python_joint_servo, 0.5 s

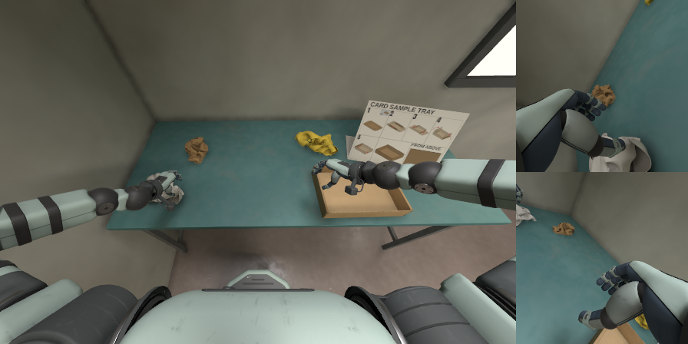R joints 149 53 1 127 -3 2 -53, 448 -212 1044, 0 35 -94, 92 36 13, 46, tips 13 8 104, 18 67 105, 3 68 106, -11 69 102. L joints 123 73 22 121 9 32 -80, 472 325 949, 20 6 -98, -97 18 -18, 53, tips 13 -8 105, 18 -74 105, 3 -75 105, -10 -74 102. Torso joints 824. Base. Head 0 55. Camera 126 0 1546, 57 0 -82, 0 -100 0
right.servo_j([2.599, 0.918, 0.024, 2.209, -0.058, 0.033, -0.931])
right.gripper.move(0.046)
right.move_thumb(0.013, 0.008, 0.104)
right.move_index(0.018, 0.067, 0.105)
right.move_middle(0.003, 0.068, 0.106)
right.move_ring(-0.011, 0.069, 0.102)
left.servo_j([2.155, 1.279, 0.388, 2.117, 0.152, 0.553, -1.391])
left.gripper.move(0.053)
left.move_thumb(0.013, -0.008, 0.105)
left.move_index(0.018, -0.074, 0.105)
left.move_middle(0.003, -0.075, 0.105)
left.move_ring(-0.010, -0.074, 0.102)
torso.move(0.824)
base.move(0.000, 0.000, 0.000)
head.move(0.000, 0.959)

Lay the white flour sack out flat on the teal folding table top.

right.servo_j([2.596, 0.923, 0.023, 2.207, -0.061, 0.027, -0.923])
right.gripper.move(0.038)
right.move_thumb(0.013, 0.013, 0.104)
right.move_index(0.018, 0.064, 0.105)
right.move_middle(0.003, 0.065, 0.105)
right.move_ring(-0.011, 0.066, 0.102)
left.servo_j([2.137, 1.280, 0.382, 2.098, 0.129, 0.554, -1.397])
left.gripper.move(0.055)
left.move_thumb(0.013, -0.006, 0.105)
left.move_middle(0.003, -0.074, 0.105)
left.move_ring(-0.010, -0.073, 0.102)
